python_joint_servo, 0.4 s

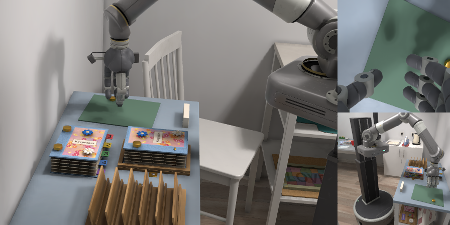R joints -34 57 -26 82 14 57 24, 667 188 82, -2 0 -100, 76 -65 -1, 36, tips 0 -31 176, 30 28 178, 0 28 178, -30 28 178. Torso joints 831. Base. Camera -428 1441 866, 51 -73 -45, -79 -60 7
arm.servo_j([-0.590, 0.997, -0.450, 1.424, 0.243, 0.999, 0.413])
arm.gripper.move(0.036)
arm.move_thumb(0.000, -0.031, 0.176)
arm.move_index(0.030, 0.028, 0.178)
arm.move_middle(0.000, 0.028, 0.178)
arm.move_ring(-0.030, 0.028, 0.178)
torso.move(0.831)
base.move(0.000, 0.000, 0.000)

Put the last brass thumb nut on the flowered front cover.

arm.servo_j([-0.381, 1.080, -0.297, 1.221, 0.056, 1.051, -0.172])
